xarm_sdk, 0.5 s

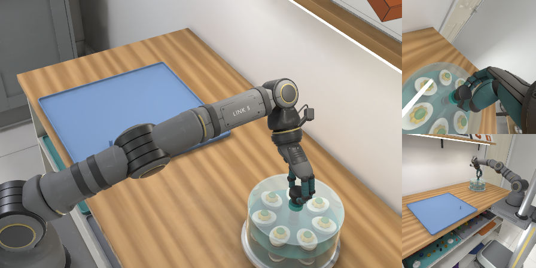R 608 -153 170, 0 1 -100, -16 -99 -1, 30, tips 11 17 104, 20 60 105, 5 59 105. Base. Camera 12 -769 1021, 38 67 -64, 87 -50 0
arm.set_servo_cartesian([608.1, -153.1, 170.5, -179.6, 0.0, -9.0])
arm.set_gripper_position(316)
arm.move_thumb(11.0, 17.0, 104.4)
arm.move_index(20.4, 59.8, 105.2)
arm.move_middle(4.9, 59.4, 105.1)
base.move(0.0, 0.0, 0.0)

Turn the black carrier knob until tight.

arm.set_servo_cartesian([609.7, -153.4, 170.1, -179.7, 0.0, 5.9])
arm.set_gripper_position(382)
arm.move_thumb(10.6, 14.2, 104.4)
arm.move_index(20.3, 63.2, 105.3)
arm.move_middle(4.8, 62.7, 105.1)
